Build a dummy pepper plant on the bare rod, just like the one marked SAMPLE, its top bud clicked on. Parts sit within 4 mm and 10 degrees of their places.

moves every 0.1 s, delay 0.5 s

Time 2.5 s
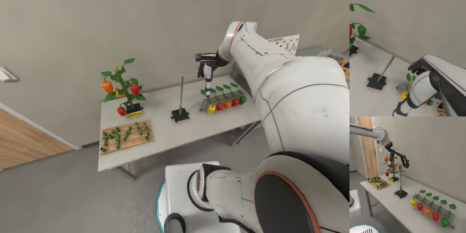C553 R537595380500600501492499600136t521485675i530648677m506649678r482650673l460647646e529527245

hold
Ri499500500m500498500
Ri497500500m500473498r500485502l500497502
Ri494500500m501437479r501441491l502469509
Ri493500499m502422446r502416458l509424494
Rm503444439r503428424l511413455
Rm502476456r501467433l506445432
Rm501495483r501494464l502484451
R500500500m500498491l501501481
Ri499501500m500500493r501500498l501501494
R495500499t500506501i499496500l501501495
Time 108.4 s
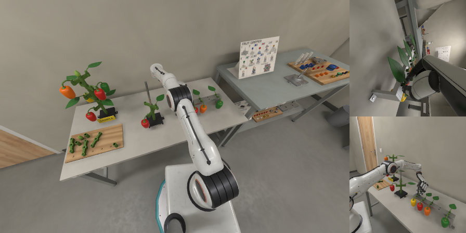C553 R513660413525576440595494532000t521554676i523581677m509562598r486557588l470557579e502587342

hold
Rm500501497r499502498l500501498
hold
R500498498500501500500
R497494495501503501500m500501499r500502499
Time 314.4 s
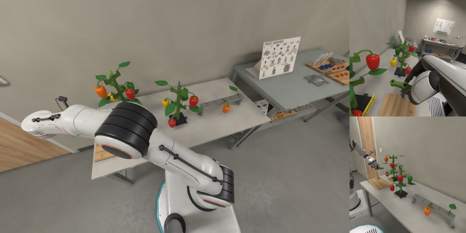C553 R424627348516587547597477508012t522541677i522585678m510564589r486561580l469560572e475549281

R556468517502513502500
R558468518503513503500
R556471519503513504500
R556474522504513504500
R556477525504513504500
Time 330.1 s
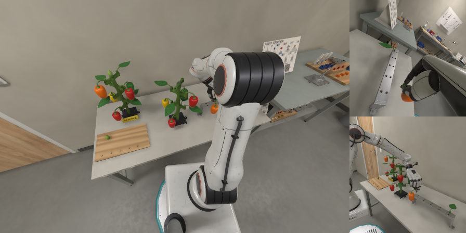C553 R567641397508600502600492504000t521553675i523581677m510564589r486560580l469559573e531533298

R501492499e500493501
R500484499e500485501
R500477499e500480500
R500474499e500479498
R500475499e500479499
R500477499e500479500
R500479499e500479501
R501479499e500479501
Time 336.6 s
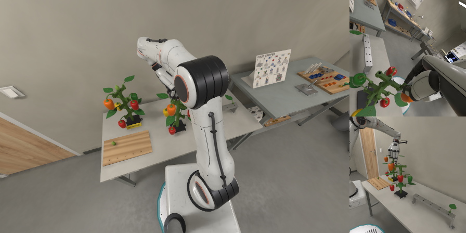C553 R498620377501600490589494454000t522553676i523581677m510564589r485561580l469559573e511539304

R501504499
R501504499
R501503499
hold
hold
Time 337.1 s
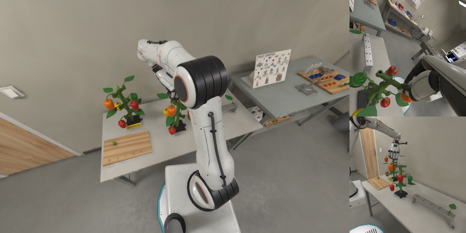C553 R498623378502599490589494454000t522553676i523581677m510564589r485561580l469559573e510539305

hold
Rt500509497i501491497
R501497499t500501500i500499500
Rt500499500i500501500
Rt500499500i500502500
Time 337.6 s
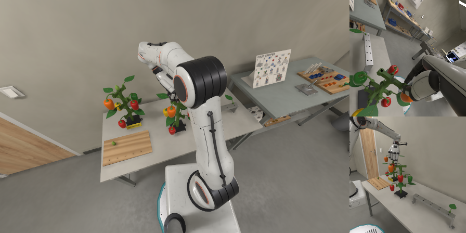C553 R498625378501600490589494454000t522553676i523581677m510564589r485561580l469559573e510539305

Rt501498500i500502500
Rt501498500i500502500
hold
R501495498t500495500i499504500m500500502r500499501l500499501
R500488496t500488500i499511500m500499507r500500505l501497504
R499483494t499483501i498517501m500499506r501498505l500497508
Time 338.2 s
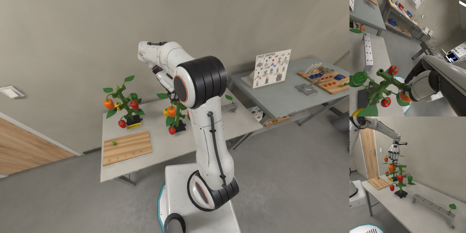C553 R497624378501600490589494454001t521551676i523583677m510564589r485561580l469559573e510539305

R499481493t499485501i499514501m499499510r501498509l500499506
R505483496500498500500m499501506r500499506l501499504
R516487501500496501500t500496500i500503500m499501505r499500505l501500502
R529494508499493501500m500500503r499500503l501500502
R542500514498490502500m500500503r500500503l501500502
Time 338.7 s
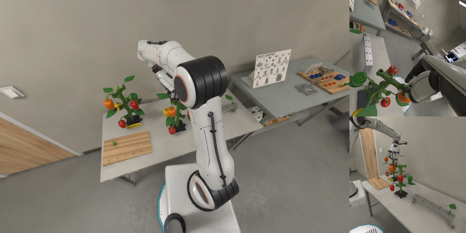C553 R497621377501600490589494454013t522542676i522591677m510563593r485560583l469557575e511538303

R550508518498489502500m500500503l501500503
R557515520499489502500m500500503r500499502
R558521521499489502500l500500502
R556524521500490502500r500499501
R555527522501492502500m500500501
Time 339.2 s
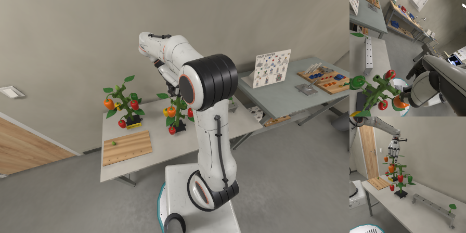C553 R508615379500599489593496464032t521530677i521603678m509562602r486558591l469556582e516536300

R553529521501493502500
R552531521501493501500
R553532521502493501500
R553533521503494501500
R551532521504494501500
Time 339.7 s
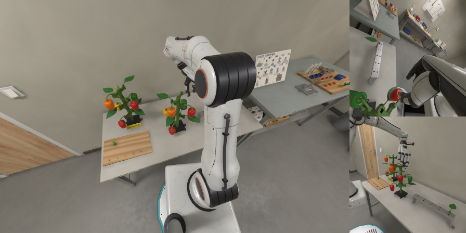C553 R535625389498599486598499480032t521530677i521603678m509562605r486557594l469556585e524536303

R552532521505494501500
R551531521505494501500
R551530521505494500500
R551530521506493499500
R552530521506493499500
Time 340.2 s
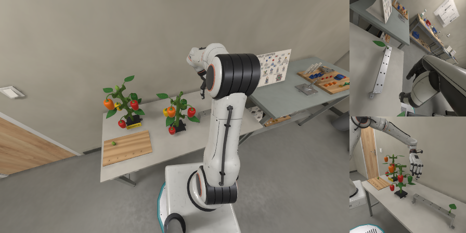C553 R563643401496599486600503493032t521530677i521603678m509562605r486557594l469556585e533541312

R552529521506493499500
R552528521507492498500
R554527521508491497500
R552526521508491497500t500506500i500495500
R550524520507491496500
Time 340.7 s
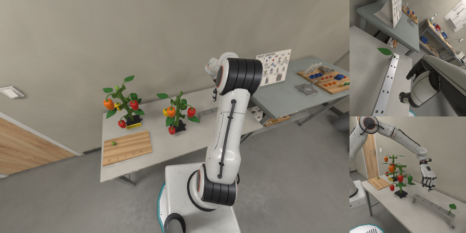C553 R591660413495599491600506506032t521530677i521603678m509562605r486557594l469556585e544549322

R543520517507492496500i500495500
R534516514506493496500t500500499i500499500
R525513511505494496500t500506499i500493499m500500499r500500499l501500499
R515510507504496497500t500501500i500497500m499500500r500501500l501500500
R508506503503498498500t500504500i500494499m500500499r500500499l500500499
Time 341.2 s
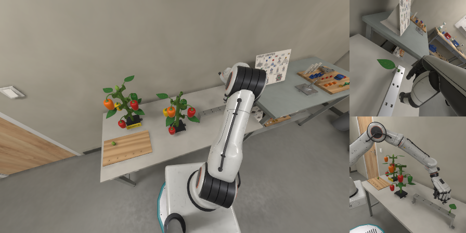C553 R619675425498600500598502522028t521533677i522601678m509562605r486557594l469556585e558562329

R503502501t501511498i501488497m500500496r500501496l500500497
Rt500502500i500497500m500500501r500499500l500499500
Rt500497501i499503501r500500502l501500501
Rr500500503
hold
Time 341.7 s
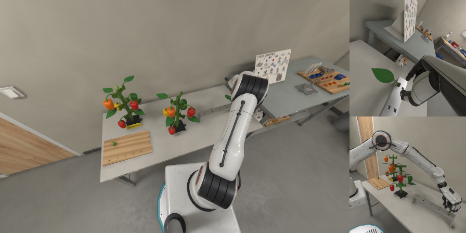C553 R634683431502600506595496532019t521538676i522596678m509562605r486557593l470556584e564569331

hold
hold
hold
R498499499
Ri500501500
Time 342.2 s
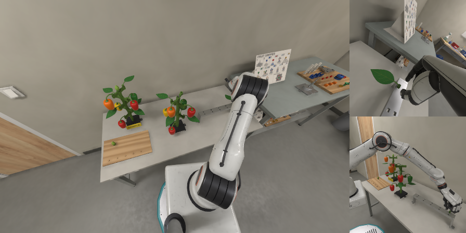C553 R635683432503600507594495533019t521538677i522594678m509562606r486557594l470556584e564569331

hold
R499498499
hold
R499499500t500504500i500497500
R499503502t500506500i500495500
R498506505501501499500t500506500m499500500
R497509506t500504500i501495500
R497509505501501499500t500503499i501496499m499500499r500500499
R499509502t501510497i502490497m500500496r500500497l500500497
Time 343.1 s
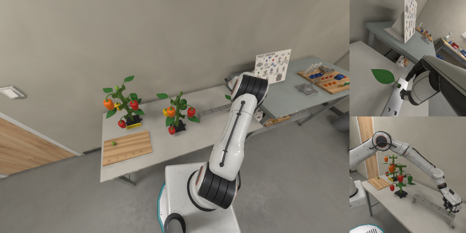C553 R634683432503600507594495533019t521539677i522595678m509562606r486557594l470556584e564569331

R499508500501500500500t500502499i500498499m499500500r499500500l500499500
Rt500507498i501494498m500500498r500500498l500500498
R500500499t500511497i501489497m500500496r500500496l500501497
R500499499t501517495i502484495l501501496
Ri502486495m500500495r500500496l501501496
